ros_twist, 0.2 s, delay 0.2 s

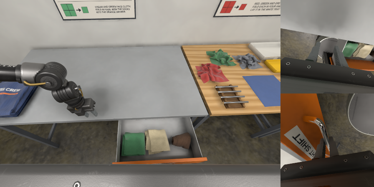R 145 -122 724, 55 37 -75, -80 -5 -60, 12. L 402 265 902, 0 -14 -99, 5 -99 14, 39. Base. Head 0 54. Camera 122 0 1486, 58 0 -81, 0 -100 0

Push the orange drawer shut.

right_twist: {linear: {x: 0.047, y: 0.001, z: 0.000}, angular: {x: 0.00, y: 0.00, z: 0.00}}
right_gripper: {position: 0.007}
left_twist: {linear: {x: 0.000, y: 0.000, z: 0.000}, angular: {x: 0.00, y: 0.00, z: 0.00}}
left_gripper: {position: 0.039}
cmd_vel: {linear: {x: 0.000, y: 0.000}, angular: {z: 0.00}}
head: {pan: 0.00, tilt: 0.00}
